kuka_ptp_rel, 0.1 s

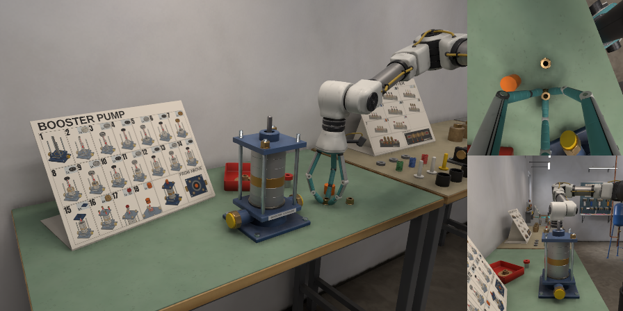R joints 97 26 -111 121 82 -72 -19, 467 -1 13, 0 0 -100, -43 90 0, 14, tips 0 -12 199, 12 7 199, -12 7 199. Torso joints 317. Camera -149 811 458, 75 -58 -31, -61 -79 1

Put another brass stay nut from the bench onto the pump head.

GRIP(0.0)
